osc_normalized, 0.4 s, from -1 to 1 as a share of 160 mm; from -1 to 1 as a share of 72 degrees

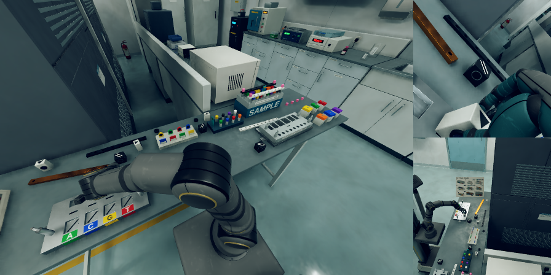R 413 310 68, 13 0 -99, 99 -3 13, 11, tips 11 23 104, 13 55 106, 5 38 53. Base. Camera 11 123 582, 62 -31 -72, -45 -89 0

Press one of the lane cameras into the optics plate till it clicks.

[0.000, 0.003, -0.044, -0.001, 0.002, 0.005, 1.00, 0.000, 0.000, 0.000, 0.000, 0.000, 0.000, 0.000, 0.000, 0.000, 0.000, 0.000, 0.000]
